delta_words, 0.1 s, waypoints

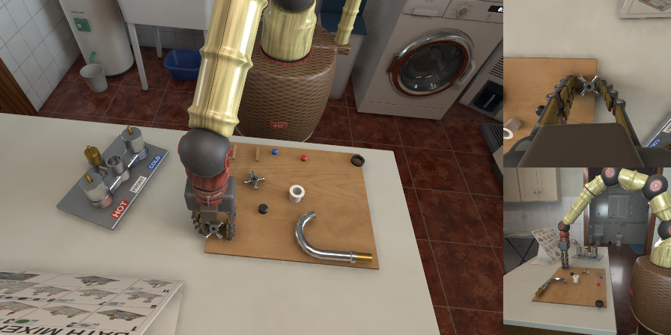R -49 656 316, 1 100 1, -100 1 2, 52. Camera 686, 4 80 60, 100 -5 0

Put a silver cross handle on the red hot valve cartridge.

R right 0 ccw 1 tipleft 1 close 27
